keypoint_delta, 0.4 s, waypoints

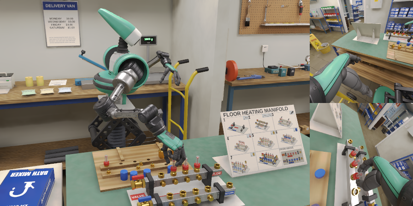R 77 579 1014, -2 100 0, 96 2 -29, 21, tips 15 28 124, 24 65 126, 6 65 125, -10 40 65, -22 40 58. L 96 461 1846, -25 84 -47, -86 3 52, 96, tips 15 12 123, 21 -106 124, 4 -106 125, -13 -107 122, -28 -104 102. Base. Camera 724, 0 31 95, 100 -1 0

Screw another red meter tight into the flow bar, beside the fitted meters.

R500498499503500468507499530t499500499i500500500m500500500r500500501l500500501 L501500500 B500500500
